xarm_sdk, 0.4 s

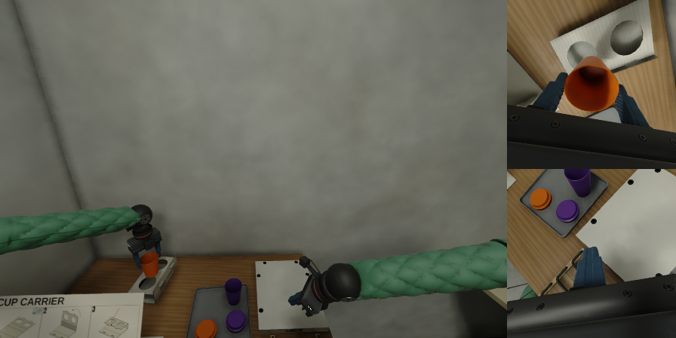R 586 -215 957, 42 45 -79, 73 -68 0, 0. L 857 316 947, 0 0 -100, 66 -75 0, 69. Base. Camera 156 -15 1565, 93 -15 -32, -16 -99 0
right.set_servo_cartesian([586.2, -214.6, 957.0, -179.9, -38.1, 47.0])
right.set_gripper_position(0)
left.set_servo_cartesian([857.0, 315.5, 947.4, -180.0, 0.2, 41.7])
left.set_gripper_position(531)
base.move(0.0, 0.0, 0.0)

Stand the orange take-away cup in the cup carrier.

right.set_servo_cartesian([586.0, -214.8, 957.1, -179.9, -38.2, 47.0])
right.set_gripper_position(3)
left.set_servo_cartesian([859.8, 323.0, 946.8, -180.0, 0.0, 41.7])
left.set_gripper_position(451)
